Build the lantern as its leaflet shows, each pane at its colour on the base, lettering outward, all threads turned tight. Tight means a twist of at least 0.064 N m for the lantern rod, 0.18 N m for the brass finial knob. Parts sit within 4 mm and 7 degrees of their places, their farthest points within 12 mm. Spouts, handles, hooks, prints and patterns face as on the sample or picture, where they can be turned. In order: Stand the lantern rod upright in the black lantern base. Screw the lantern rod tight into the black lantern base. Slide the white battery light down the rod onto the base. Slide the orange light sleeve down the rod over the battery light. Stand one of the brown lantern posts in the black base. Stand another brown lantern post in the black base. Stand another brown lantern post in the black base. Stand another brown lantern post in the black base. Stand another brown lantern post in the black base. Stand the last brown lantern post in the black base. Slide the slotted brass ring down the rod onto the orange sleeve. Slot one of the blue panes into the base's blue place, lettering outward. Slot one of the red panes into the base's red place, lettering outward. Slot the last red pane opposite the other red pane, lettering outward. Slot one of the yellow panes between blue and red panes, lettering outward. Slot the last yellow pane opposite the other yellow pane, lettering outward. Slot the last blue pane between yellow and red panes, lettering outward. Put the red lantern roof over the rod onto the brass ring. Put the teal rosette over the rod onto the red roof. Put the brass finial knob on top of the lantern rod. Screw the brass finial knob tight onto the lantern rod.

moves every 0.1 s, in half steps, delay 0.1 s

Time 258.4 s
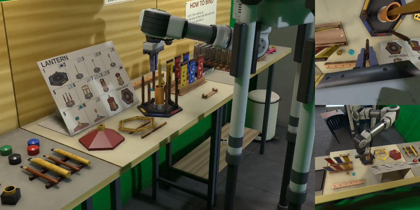C522 R493632680499600501453500412011e496563592

R499506461
R498508474
R498510481
R498506491
R499502496
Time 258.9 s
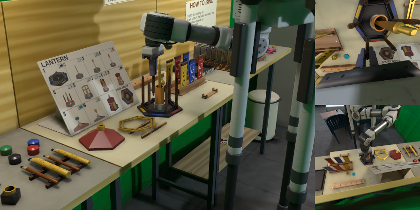C522 R493634672499600500453500412011e498564582

Re502494499
R500500500
hold
hold
R498510501
R498520501
